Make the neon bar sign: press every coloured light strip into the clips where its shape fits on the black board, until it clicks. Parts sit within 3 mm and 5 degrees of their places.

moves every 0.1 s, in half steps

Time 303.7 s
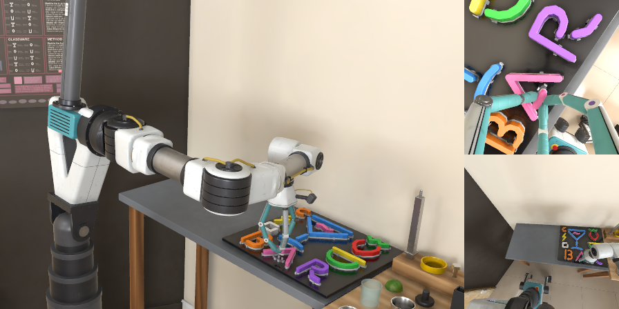C519 R544695618503600505427506432007t500487699i503506697m494506697e502615535

R497520500
R498520501
R497516500
R497512500502500499500
R498510501
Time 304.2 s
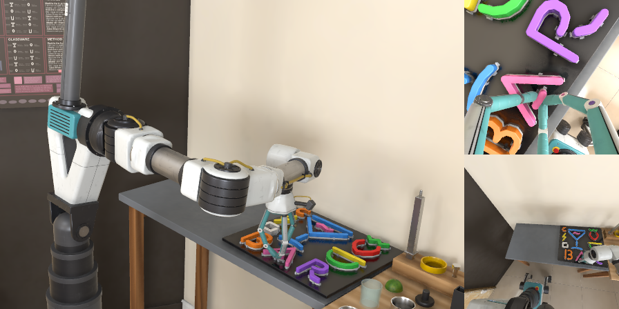C519 R544699618504600506427507432006t500487699i503506697m494506697e501615534

R497506500
hold
hold
hold
R497498500t500510497i494492497m507494497
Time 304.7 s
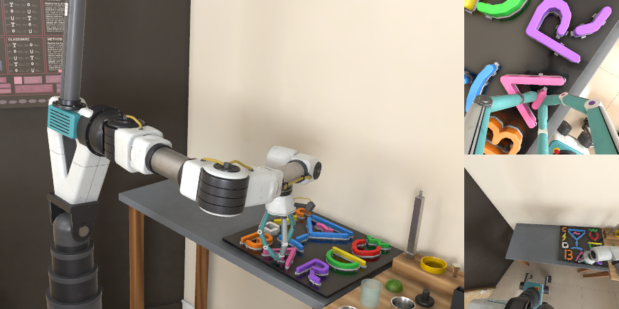C519 R544700618504600507427508432006t500486699i503506697m494506697e501615534

R497496500t500501500i499500500m500500501
Rt500499500i501501500m499500500
R498494501t500499500i502501500m499501500
R498490501t500498499m498501499
R498484501t500498500i503501500m498501500
